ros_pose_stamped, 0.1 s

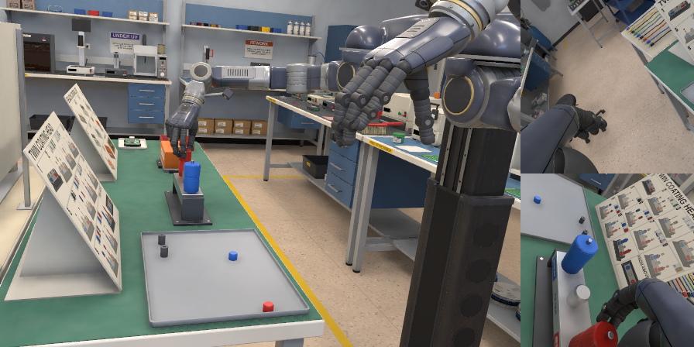R 478 -461 1006, -1 0 -100, 60 80 -1, 28, tips 14 24 124, 24 67 126, 6 67 125, -10 40 59, -21 40 53. L 361 380 1226, 0 0 -100, -100 0 0, 96, tips 15 12 123, 21 -106 124, 4 -106 125, -13 -107 122, -28 -104 102. Base. Camera 664 867 1314, -29 -92 -26, -96 28 8
right_pose: {position: {x: 0.4777, y: -0.4613, z: 1.0059}, orientation: {x: -0.314, y: -0.949, z: 0.003, w: 0.003}}
right_gripper: {position: 0.0284}
right_thumb: {thumb_x: 0.0142, thumb_y: 0.0236, thumb_z: 0.1242}
right_index: {index_x: 0.0239, index_y: 0.0670, index_z: 0.1256}
right_middle: {middle_x: 0.0061, middle_y: 0.0671, middle_z: 0.1250}
right_ring: {ring_x: -0.0097, ring_y: 0.0402, ring_z: 0.0589}
right_little: {little_x: -0.0212, little_y: 0.0399, little_z: 0.0531}
left_pose: {position: {x: 0.3608, y: 0.3797, z: 1.2264}, orientation: {x: 0.706, y: -0.709, z: -0.002, w: 0.000}}
left_gripper: {position: 0.0960}
left_thumb: {thumb_x: 0.0151, thumb_y: 0.0120, thumb_z: 0.1231}
left_index: {index_x: 0.0211, index_y: -0.1057, index_z: 0.1242}
left_middle: {middle_x: 0.0040, middle_y: -0.1062, middle_z: 0.1253}
left_ring: {ring_x: -0.0125, ring_y: -0.1069, ring_z: 0.1215}
left_little: {little_x: -0.0281, little_y: -0.1044, little_z: 0.1022}
base: {forward: 0.0000, left: 0.0000, turn_left: 0.000}

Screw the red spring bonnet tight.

right_pose: {position: {x: 0.4777, y: -0.4611, z: 1.0056}, orientation: {x: -0.508, y: -0.861, z: 0.003, w: 0.000}}
right_gripper: {position: 0.0132}
right_thumb: {thumb_x: 0.0172, thumb_y: 0.0366, thumb_z: 0.1212}
right_index: {index_x: 0.0228, index_y: 0.0581, index_z: 0.1236}
right_middle: {middle_x: 0.0061, middle_y: 0.0601, middle_z: 0.1230}
right_ring: {ring_x: -0.0098, ring_y: 0.0410, ring_z: 0.0575}
right_little: {little_x: -0.0211, little_y: 0.0406, little_z: 0.0523}
left_pose: {position: {x: 0.3611, y: 0.3796, z: 1.2265}, orientation: {x: 0.706, y: -0.709, z: -0.002, w: 0.000}}
